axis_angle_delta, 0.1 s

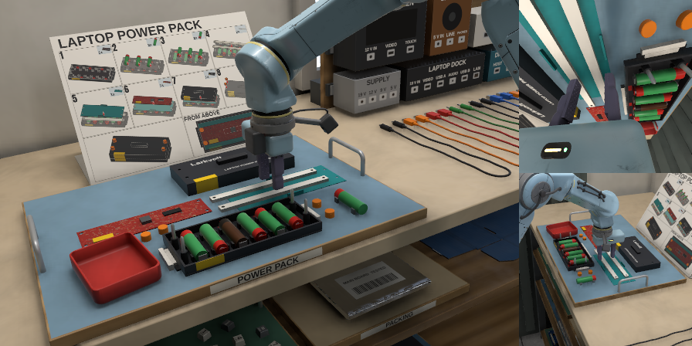R 541 194 53, -1 0 -100, -100 2 1, 38. Base. Camera -128 552 416, 82 -40 -42, -47 -88 -6

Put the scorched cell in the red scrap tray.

position: -2.2 2.3 1.1; rotation: -0.17 0.88 0.45 0.1; gripper: 7.1
base: 0.0 0.0 0.0
